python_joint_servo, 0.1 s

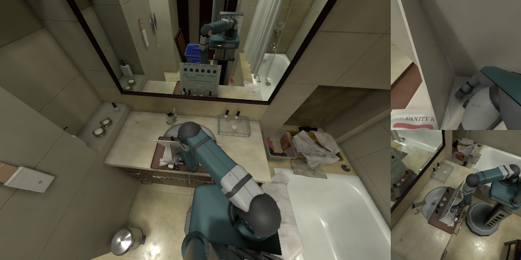R joints -46 81 108 -58 69, 384 389 808, -8 73 -68, 98 -5 -17, 50, tips 10 -1 120, 13 85 125, 6 43 75. Torso joints 813. Base. Head 8 55. Camera 11 183 1754, 57 8 -82, 14 -99 0
arm.servo_j([-0.804, 1.405, 1.882, -1.011, 1.202])
arm.gripper.move(0.050)
arm.move_thumb(0.010, -0.001, 0.120)
arm.move_index(0.013, 0.085, 0.125)
arm.move_middle(0.006, 0.043, 0.075)
torso.move(0.813)
base.move(0.000, 0.000, 0.000)
head.move(0.140, 0.959)

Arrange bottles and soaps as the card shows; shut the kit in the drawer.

arm.servo_j([-0.807, 1.359, 1.936, -0.999, 1.219])
arm.gripper.move(0.059)
arm.move_thumb(0.011, -0.008, 0.120)
arm.move_index(0.010, 0.088, 0.125)
head.move(0.140, 0.957)
